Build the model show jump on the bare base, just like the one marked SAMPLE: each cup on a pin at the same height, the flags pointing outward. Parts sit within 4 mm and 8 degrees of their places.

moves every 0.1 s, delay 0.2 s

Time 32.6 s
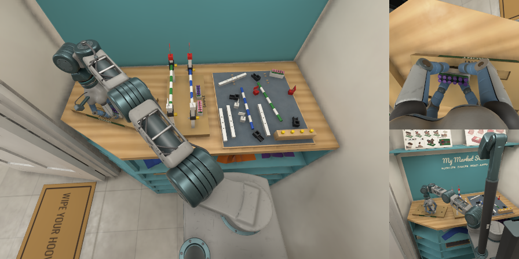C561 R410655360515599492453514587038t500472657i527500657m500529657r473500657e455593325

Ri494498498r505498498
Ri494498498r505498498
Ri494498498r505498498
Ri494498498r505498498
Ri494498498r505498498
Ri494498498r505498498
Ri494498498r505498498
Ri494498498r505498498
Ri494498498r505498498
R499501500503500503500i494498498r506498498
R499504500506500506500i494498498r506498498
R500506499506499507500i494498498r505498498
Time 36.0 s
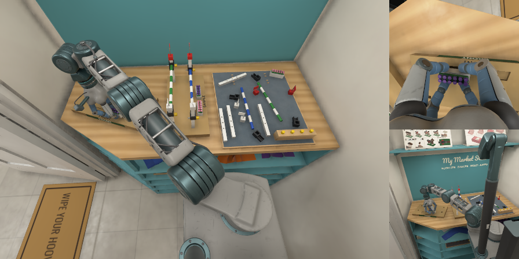C561 R409656360515599492453514587039t500471657i527500657m500529657r473500657e455594326

Ri494498498r505498498
Ri494498498r505498498
Ri494498498r505498498
Ri494498498r506498498
Ri494498498r506498498
Ri494498498r505498498
Ri494498498r505498498
Ri494498498r505498498
Ri494498498r506498498
R500500501501500501500i494498498r506498498
R501500501502500503500i494498498r505498498
R501501500503500504500i494498498r505498498
R501501499503500505500i494498498r505498498
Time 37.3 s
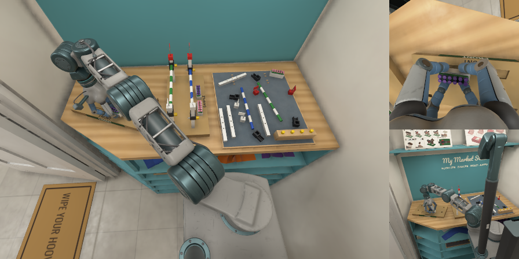C561 R409655360514599493453513587039t500471657i527500657m500529657r473500657e455594325

R501502499503500505500i494498498r506498498
R502502500503500505500i494498498r506498498
R502502500502500505500i494498498r505498498
R502502500502500504500i494498498r505498498
R502501500501500502500i494498498r505498498
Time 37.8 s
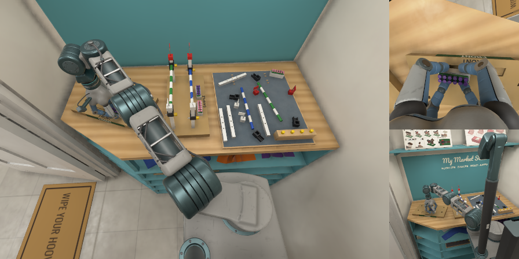C561 R410656360505600499452503588039t500471657i527500657m500529657r473500657e457599321

Ri494498498r506498498
Ri494498498r506498498
Ri494498498r505498498
R500500500i494498498r505498498
Ri494498498r505498498
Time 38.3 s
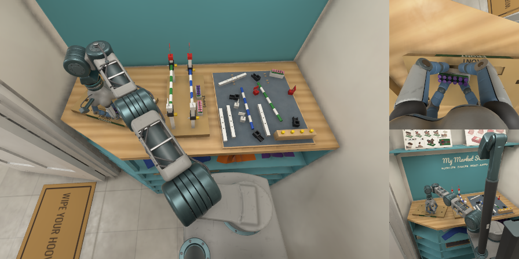C561 R410656360502600500452501588039t500471657i527500657m500529657r473500657e458600321

Ri494498498r506498498
Ri494498498r506498498
Ri494498498m501497499r505498498
Ri494498498m501497499r505498498
Ri494498498m501497499r505498498
R500502500500501501500i494498498m501497499r505498498
R500505499i494498498m501497499r506498498
R500506499500501500500i494498498m501497499r506498498
R501505500i494498498m501497499r505498498
R501502499i494498498m501497499r505498498
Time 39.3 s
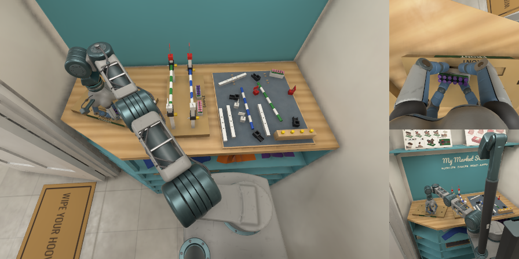C561 R410658360502600500453501588039t500471657i527500657m500529657r473500657e458602321

R502500497i494498498m501497499r505498498
R501500497499499500500i494498498m501497499r506498498
R501502500497500500500i494498498m501497499r506498498
R501503501497500500500i493498498r506498498
R500502501497500500500i494498498r505498498
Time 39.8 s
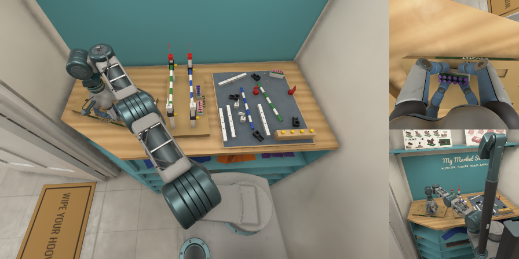C561 R411659360502600498453502588039t500472657i527500657m500529657r473500657e458602321

Ri494498498r505498498
Ri494498498r505498498
Ri494498497r505498498
Ri494498497r505498498
Ri494498497r506498498
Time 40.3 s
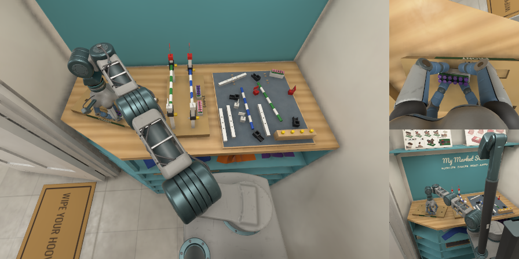C561 R410660360502600496453505588039t500472657i526500657m500529657r473500657e459600322

Ri494498498r506498498
Ri495498498m501497499r505498498
Rt500501500i498499500m500499500r502499500
Rt500499500i501500500m500501500r499500500
Rt500497500i503500500m500503500r497500500
Rt500495500i505500500m500505500r495500500
Rt500493500i509500500m500507500r492500500
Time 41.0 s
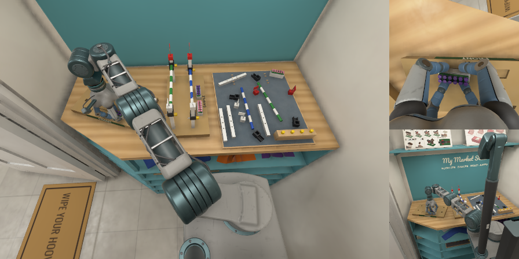C561 R410660360502600496453505588040t500471657i528500658m500530657r472500657e458600322

Rm500505500r492500500
Rt500497501i505500500r495500500
Rr498500500
R500495500
R500488500
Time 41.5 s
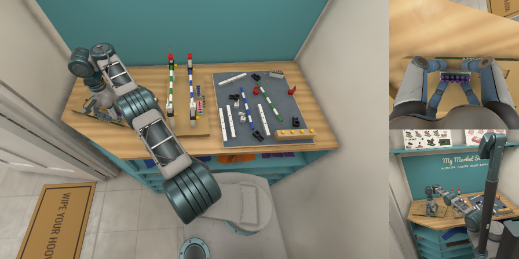C561 R410660360502600496453505588054t500463657i536500658m500537657r463500657e458600322

R500478500501500501500
R500470500
R500467499502500501500
R501469500503500502500
R501477499503500502500
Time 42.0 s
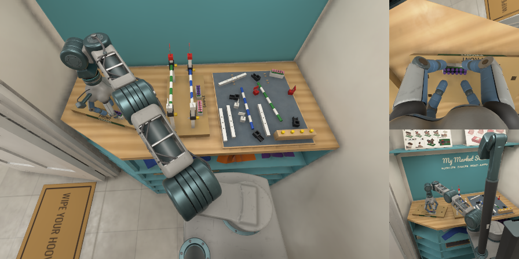C561 R410648360501600498453502588054t500464658i537500658m500537657r463500657e460590321

R501487500
R500496500501500500500
R500499501
hold
hold
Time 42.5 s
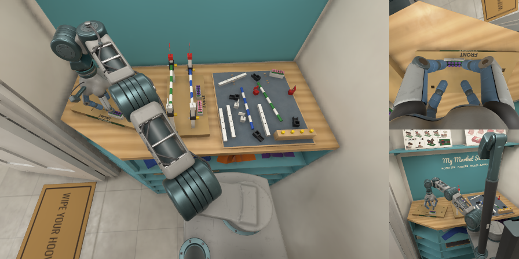C561 R410641360499600501453498588054t500464658i537500658m500537657r463500657e461586319

hold
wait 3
R500499501
R500497503
R500494506499500500500
R500492508
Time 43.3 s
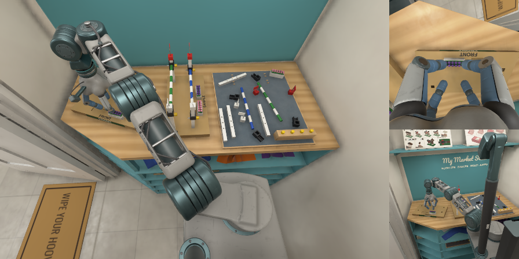C561 R410640361499600501453498588054t500464658i537500658m500537657r463500657e461585320

R502490511499500501500
R504488512499500501500
R507486514499500501500
R510486515499500501500
R514485515
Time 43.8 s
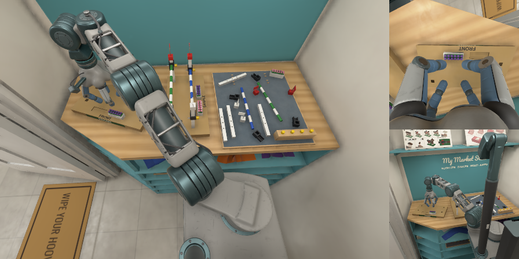C561 R412635366498600499453500588054t500464658i537500658m500537657r463500657e465578325

R519485514
R523486513499500500500e528478508
R527487512e533477507
R533487511500500500500e534480504
R533488506e534483500
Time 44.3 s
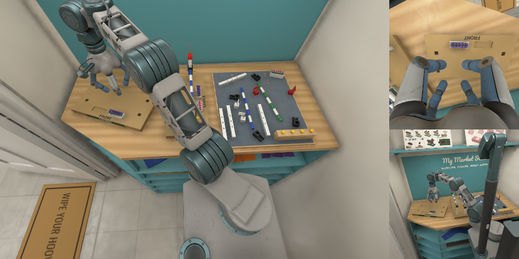C561 R423628374498600498453501588054t500464658i537500658m500537657r463500657e478567329

R534490503501499500500e534484498
R535492503501500499500e532487497
R534493501e529489496
R529494499501500499500e525491496
R524496499e521493496
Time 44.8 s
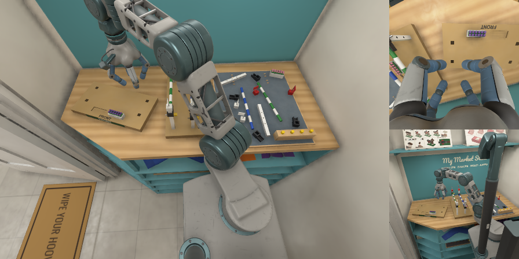C561 R441623376499600499453500588054t500464658i537500658m500537657r463500657e495559328

R520497499500500499500e516495497
R513498499e510497498
R506499499500500499500e504499499
Re501500500
hold
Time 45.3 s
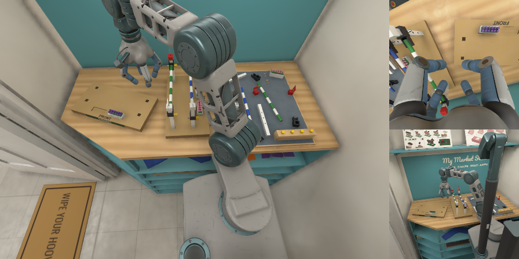C561 R450621376499600500453500588054t500464658i537500658m500537657r463500657e503556327

hold
R510501504t500499500i501500500m500501501r499500500
R523501508
R539502513
R551503516
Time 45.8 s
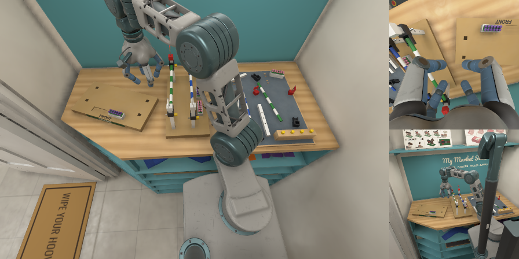C561 R455622377500600500453500588055t500463658i537500658m500537658r463500657e506556327

R558504519
R561504520
R562504521
R563504521
R563505521500499499500
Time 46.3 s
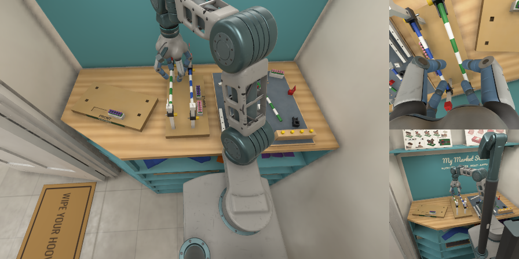C561 R485624387500600500453500588056t500463658i537500658m500538658r462500657e524553327

R562505521
R562507520
R562508520
R562510520
R561511521
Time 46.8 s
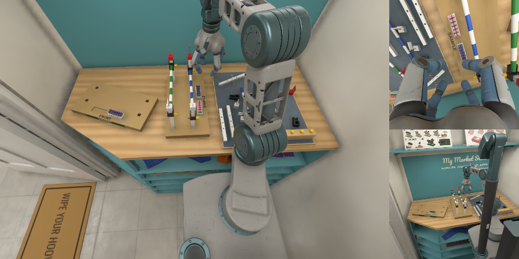C561 R518627398500600500452500588056t500463658i537500658m500538658r462500657e538553330

R560512521
R561514520
R561515520
R560516520
R559518520
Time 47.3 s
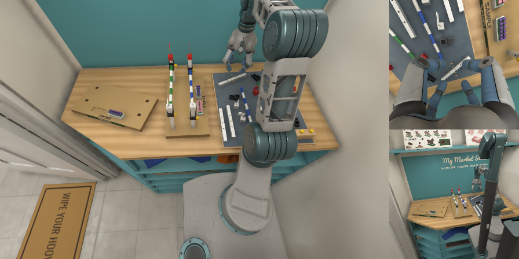C561 R551634409500600499452501588056t500463658i537500658m500538658r462500657e552558338

R559519520
R559519520502500500500
R560519520503500500500
R560519520505500501500
R558519519507500502500
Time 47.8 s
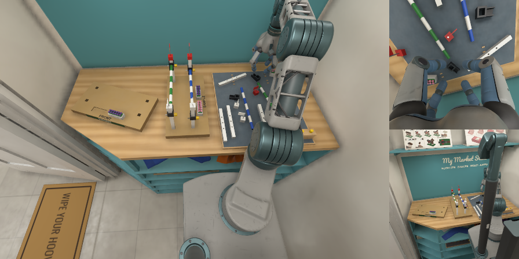C561 R584644420500600501452499588056t500463658i537500658m500538658r462500657e567570350

R552517517508500502500
R543513515508500502500
R528509511506500501500
R516505506
R506501503
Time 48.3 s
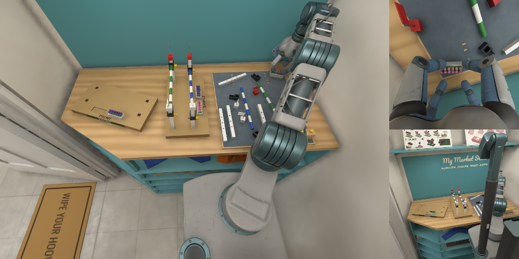C561 R607652428496599511452488587056t500463658i537500658m500538658r462500657e582584354

hold
hold
hold
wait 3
R500506500
R500513500
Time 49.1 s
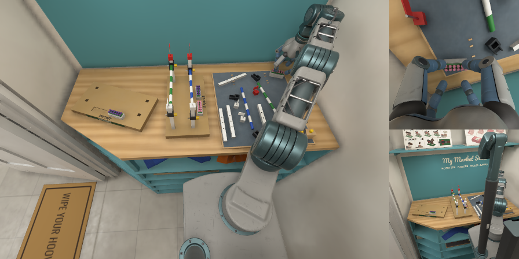C561 R610653429497599513452487587056t500463658i537500658m500538658r462500657e586590355

R500520500
R500522499
R500517499
R500509500
hold
